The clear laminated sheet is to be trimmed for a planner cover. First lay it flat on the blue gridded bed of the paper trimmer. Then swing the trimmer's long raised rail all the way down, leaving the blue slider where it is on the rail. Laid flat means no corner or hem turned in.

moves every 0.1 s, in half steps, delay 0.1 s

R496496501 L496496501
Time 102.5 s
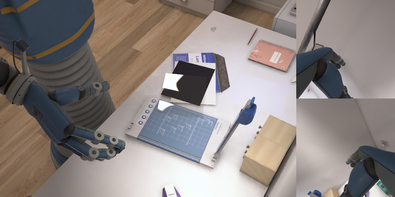C550 R461672382584545531522523405154t526483696i537667699m507668700r478668694e320561396 L577619518514542410401506488154t526517696i537333698m507332700r478331694e500589679

R496498501
R496502501
R497510500e513518496 L496494501e504496487
R497518500e511526497 Le504500487
R497524500e510532498 Le503506489
R496528501e510536498 Le501508487
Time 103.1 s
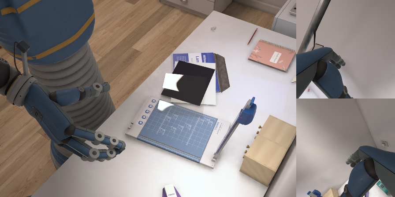C550 R462674382584545531522523405154t526483696i537667699m507668700r478668694e321563396 L577619518513542410401506488154t526517696i537333698m507332700r478331694e500590679

R496532501e511540497 Le501510487
R496538501e511548497 L497494503e501514487
R497542500e510552496 Le498516487
R497548500e511556497 Le498516487
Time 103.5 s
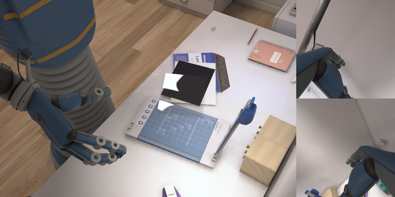C550 R461681382584545531522523405154t526483696i537667699m507668700r478668694e320571396 L577618518514542410401506488154t526517696i537333698m507332700r478331694e498594679

R496550499e511558497 Le497516486
R497552500e511560497 Le497516486
R497552500e511560497 Le497518483
R496554501e511560497 Le496520485
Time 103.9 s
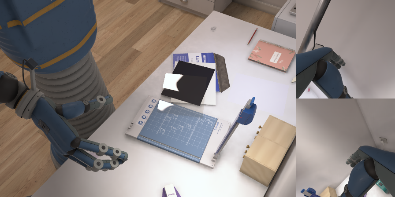C550 R461689382584545531522523405154t526483696i537667699m507668700r478668694e320577396 L578619518513542410401506488154t526517696i537333698m507332700r478331694e497598678

R496552501e511560497 Le496520485
R496550501e511558497 Le496518485
R497548500e511554497 L496496501e497516483
R497546500e513550498 Le497516483
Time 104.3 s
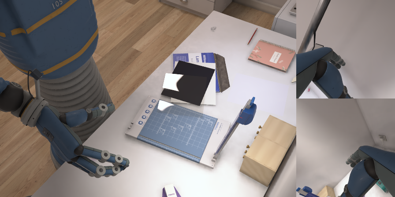C550 R461699382584545531522523405154t526483696i537667699m507668700r478668694e320589396 L577618518513542410401506488154t526517696i537333698m507332700r478331694e495603678

R497540500e513548498 Le497514483
R496536501e511542497 Le498512484
R496528501e511536497 Le498508484
R496524501e511530497 L496498501e500506486
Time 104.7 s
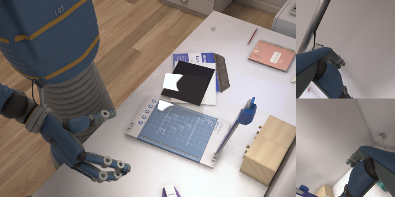C550 R462706382584545531523523405154t526483696i537667699m507668700r478668694e320595396 L577618518513542410401506488154t526517696i537333698m507332700r478331694e494606677

R497518500e513524498 Le501502487
R497512500
hold
hold
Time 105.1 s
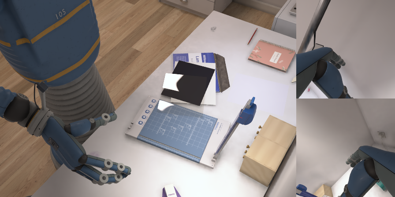C550 R461709382584545531522523405154t526483696i537667699m507668700r478668694e320599396 L577619518513542410401506488154t526517696i537333698m507332700r478331694e494608676

hold
hold
Rt515508503i501507498m500502500
Rt564546500i502518492m500518497r499508498
Rt594594477i506541477m500543489r497528489
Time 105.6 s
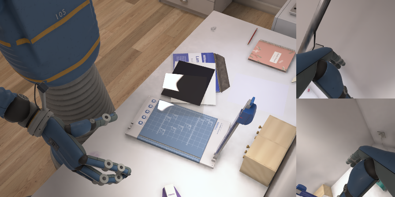C550 R461710382584545531522523405153t548493700i538672697m507672699r478670693e321599396 L577618518514542410401506488154t526517696i537333698m507332700r478331694e494608676

Rt577632444i508551465m501560475r495538482
Rt511637425i507544464m501550473r493549469
Rt474593444i504525476m501532476r495528480
Rm500516485r497516487
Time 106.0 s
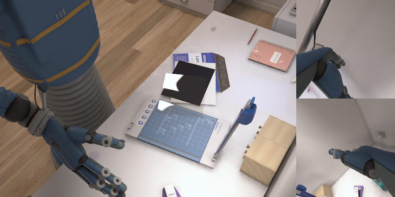C550 R461710382584545531522523405063t622638633i545719666m508733674r472718669e321599396 L577619518514542410401506488154t526517696i537333698m507332700r478331694e494608676

Rt482513494r499509490
Rt490505499i501505494
R500506520497496506500t494503500
R506518545494494511500i501504495
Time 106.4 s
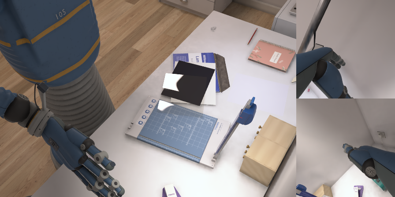C550 R461710382584545531522523405045t594664620i546726659m508744663r470730656e321599396 L577618518514542410401506488154t526517696i537333698m507332700r478331694e494608676

R514532580492488523500t499501499i501502497
R521544604488486530500t500501498i501503496
R524550618486484534500
R526552623485484536500i500502498e675434581
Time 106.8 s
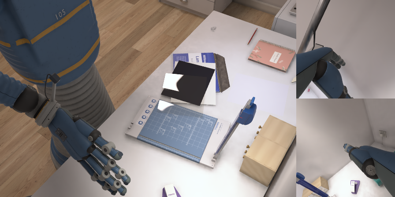C550 R463716394576556533525521406044t592665619i547725659m508745663r470731655e333591401 L577618518514542410401506488154t526517696i537333698m507332700r478331694e494608676

R524554624486482537500i500502498e657454577
R524554624486482537500i500503495e641472573
R523556623486480537500i500502497e634484572
R524558624488480536500e633492576
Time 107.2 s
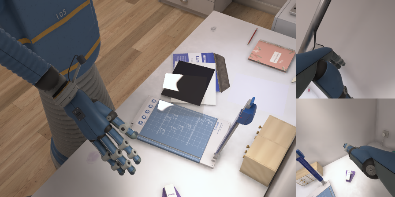C550 R467727415559574534529519406044t593665618i547727658m508745663r470731655e359581414 L578619519514542410401506488154t526517696i537333698m507332700r478331694e494608676

R523558626488480536500i500501498e633498584
R526558626488480536500i500501498e633502593
R526558626486480534500e632508603
R527558627486480534500i500502498e627516610
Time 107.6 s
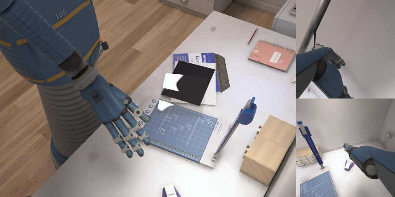C550 R471739439536588532536519409042t593665618i546722663m508745663r470731655e386579433 L578619518514542410401506488154t526517696i537333698m507332700r478331694e493607676

R526558628486480534500i501507491e622522616
R524558627488480536500e613532613
R524558627486482534500e603544600
R526560626486482534500e595558586
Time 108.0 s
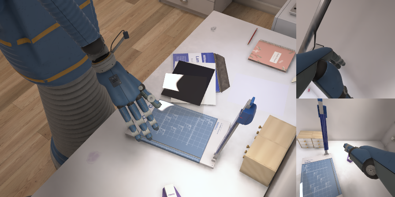C550 R474749457516595528541520411043t593665618i546725660m508745663r470731655e401581448 L578619519514542410401506488154t526517696i537333698m507332700r478331694e493607676

R526562628486480534500e588580553
R526562628486480534500e584602523
R524562630488480536500e581622503
R523564628489480534500e581646495
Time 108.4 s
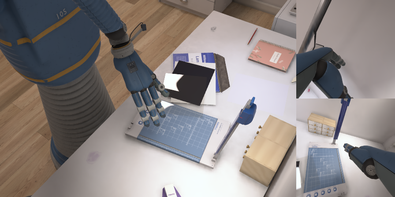C550 R478761481490598518546521413043t593665618i546725660m508745663r470731655e419597460 L578619519514542410401506488154t526517696i537333698m507332700r478331694e493607676

R523566628489480534500e578666495
R524566627491482533500e575684506
R520560614492484528500e562680513
R515550596493486524500e548668519
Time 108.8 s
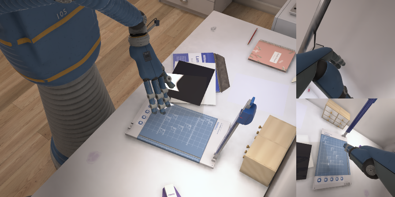C550 R481770499470595510549524416043t593665618i546725660m508745663r470731655e429617461 L578619518514542410401506488154t526517696i537333699m507332700r478331694e493607676

R508534564496490516500e527622510
R505518532e513572504
Re504532499
hold
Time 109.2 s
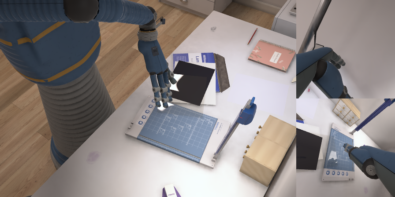C550 R482776511460591504551526418043t593665618i546724660m508745663r470731655e436638465 L578619519514542410401506488154t526517696i537333698m507332700r478331694e493607676

hold
hold
hold
hold
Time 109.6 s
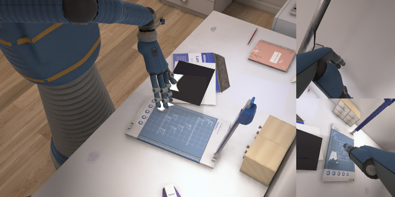C550 R482776510461592505551527418043t593665618i546724660m508745663r470731655e435639464 L577619518514542410401506488154t526517696i537333698m507332700r478331694e493607676

R496494499
hold
hold
hold
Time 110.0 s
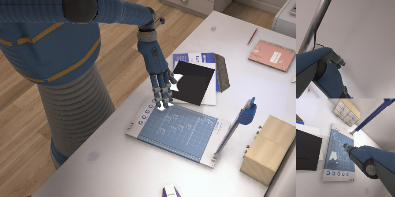C550 R482776510461592505551526418043t593665618i546724660m508745663r470731655e435638463 L578619519514542410401506488154t526517696i537333698m507332700r478331694e493607676

hold
R497500503
R493512524e506548503
R489530551e510586510
R486552581e512634520 Le506502494
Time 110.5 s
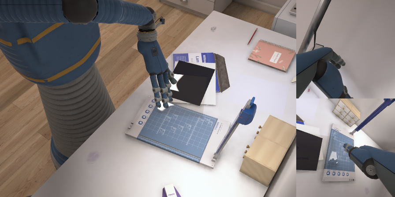C550 R482776511461592505551526418043t593665618i546725660m508745663r470731655e435639463 L578619518514542410401506488154t526517696i537333698m507332700r478331694e494607676

R483570598e509662534
R484586602e501682545
R484598596e494674558
R487602574e484660554
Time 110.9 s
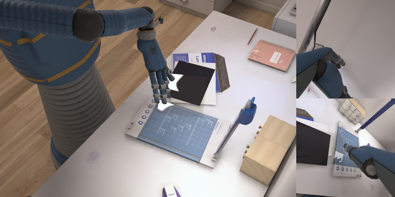C550 R480786525461592505551526418043t593665618i546724660m508745663r470731655e437662467 L578619519514542410401506488154t526517696i537333698m507332700r478331694e494607676

R488600552e481628548
R490582527e481594531
R493564513e480572520
R496548501e479562507
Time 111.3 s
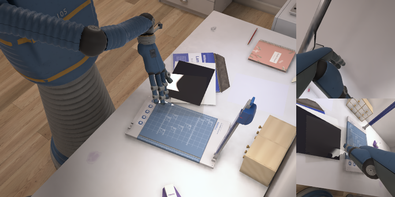C550 R479803535460591505551527418043t593665618i546724660m508745663r470731655e434685475 L578619519514542410401506488154t526517696i537333698m507332700r478331694e494607676

R496540499e482552507
R497532494
R497522492500494497500
R495514479503484500500i502503495
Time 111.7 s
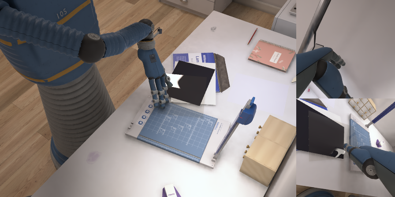C550 R479810536461592505551526418044t593665618i545726659m508745663r470731655e432693476 L577619518514542410401506488154t526517696i537333698m507332700r478331694e494607676

R495510465506474503500i503503494
R506504442506466506500i505503494
R520502428506460506500i505502495
R529500419506458506500
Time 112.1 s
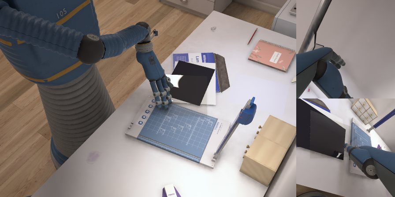C550 R479812531463593498561523424046t593665618i545729653m507746661r470731655e431691472 L578619519514542410401506488154t526517696i537333698m507332700r478331694e494607675

R530500418506458506500i503500500
R526500419506458506500m502498502
R523500419503456506500i501499502e485480435
R522500421503456506500i501498503m502497503
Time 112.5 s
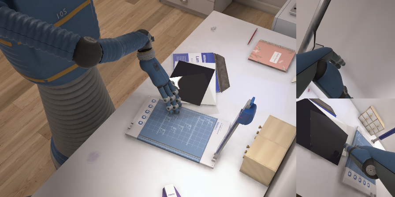C550 R485812517464593489578523442047t593665618i548731651m507746661r470731655e431686462 L578619518514542410401506488154t526517696i537333698m507332700r478331694e494607676

R522500421503458506500i500498503
R523500419504458507500i500498503m503498503
R524502418504458507500i499498503m503498503
R530502418504458507500
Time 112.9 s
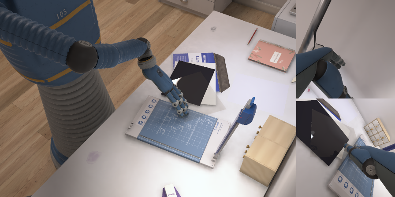C550 R490812504468593480590523463046t593665618i549730652m507745662r470731655e428681451 L577619518514542410401506488154t526517696i537333698m507332700r478331694e494607676

R536502417503460506500i499497504e488476463
R540502422502466507500i498498503e493478476
R537502433502472507500
R525502452502484507500i498498503m503498502
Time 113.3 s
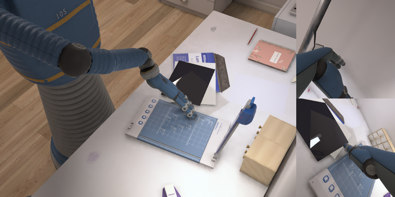C550 R496812491474593473596523487046t593665618i549729654m507745663r470731655e425675443 L577618518514542410401506488154t526517696i537333698m507332700r478331694e494607676

hold
Ri497498502m504498502
Ri497499500
R493502496497502509500i497498502m504499501
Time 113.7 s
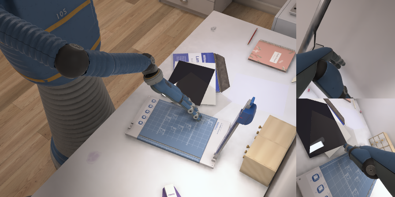C550 R501812485477593472597523495045t593665618i547729654m508744663r470731655e424673440 L578619518514542410401506488154t526517696i537333698m507332700r478331694e494607676

R494502497
hold
Rm502499502
R493504487500498508500m501499502
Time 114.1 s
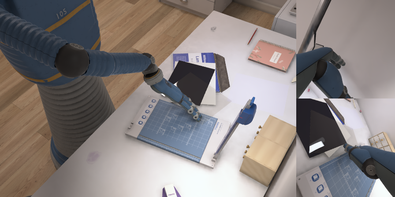C550 R501812485476593471597523495045t593665618i546729655m509745662r470731655e425673440 L577619518514542410401506488154t526517696i537333698m507332700r478331694e494607676

R490508470500492508500
R499510452500486508500i501498501
R519512438499480507500m501499501
R533510432499478510500m500499501
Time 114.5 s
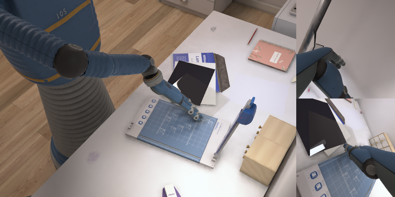C550 R501812482478593471597523499046t593665618i545729654m509746662r470731655e423672438 L578619519514542410401506488154t526517696i537333698m507332700r478331694e494607676

R532508430499476510500i502498502e496508496
R516506426499474510500i502498503m500497503
R496506418499474510500i502498504
R480506408496476510500i502498504m499496505
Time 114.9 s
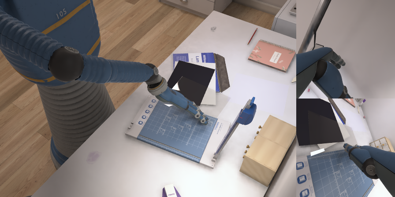C550 R507813472483593468597522514047t593665618i546729653m509747660r470731655e421672433 L578619518514542410401506488154t526517696i537333698m507332700r478331694e494607676

R472506403496480510500m499496505
R466506403496484510500i502496505m499495505e474492466
R465506401496486510500i502495505m499495505
R459508399496490510500
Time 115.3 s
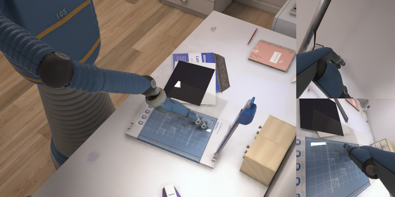C550 R505813457489593466594522528047t593665618i546730653m509745662r470731655e415668424 L577618518514542410401506488154t526517696i537333698m507332700r478331694e494607676

R455508395496494510500m498497504
R448508390496496510500m498497504e476488471
R446506386494496511500m498497504e474486472
R446506395m498497503
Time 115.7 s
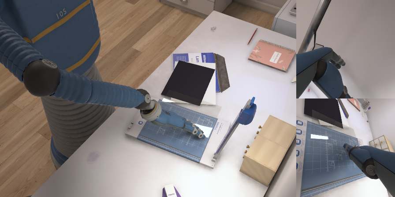C550 R500813441491593465592521534045t593665618i546729655m508744663r470731655e406666415 L578619518514542410401506488154t526517696i537333698m507332700r478331694e494607676

R452506412494498511500
R464500437
R477488464i503497503
R486468483493502510500
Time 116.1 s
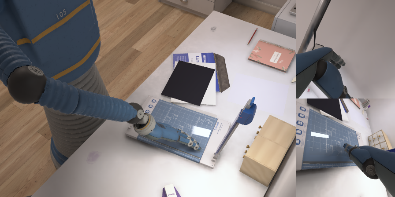C550 R494812426492593465590521537045t593665618i546728655m508744663r470731655e399664408 L577618518514542410401506488154t526517696i537333698m507332700r478331694e494608676

R491450494493500507500i502499502m498499502
R496430493493492499500i500501499m500501499
R497416480491482489500i498502497m501502497e489434489
R497412472490474482500i498502497m501502497e473432479
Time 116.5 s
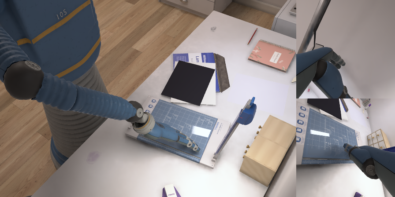C550 R493806423491592463590524537043t593665618i549727657m506742665r470731655e399657407 L578619518514542410401506488154t526517696i537333698m507332700r478331694e493608676

R495410468488468478500m501502498e461436474
R495420470490470479500e457456472
R494430477491474483500e456468474
R494452486494482489500
